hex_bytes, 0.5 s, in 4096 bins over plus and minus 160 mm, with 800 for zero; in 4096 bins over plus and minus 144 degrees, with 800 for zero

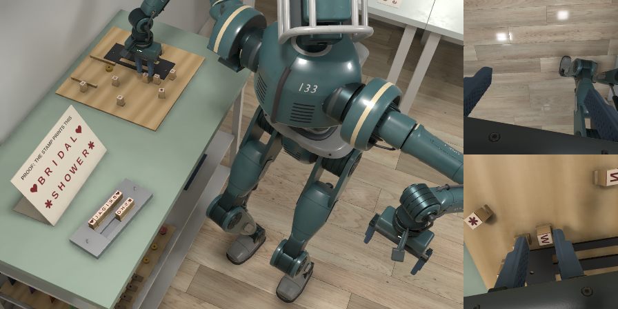R -221 1387 1415, 0 100 -2, -93 0 36, 30. L 417 1154 625, 0 100 0, -78 0 63, 110. Base. Camera 1456, 4 79 61, 100 -5 0

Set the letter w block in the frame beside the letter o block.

7E98218B47FB7FC7F9C37800800800800800800000800800800
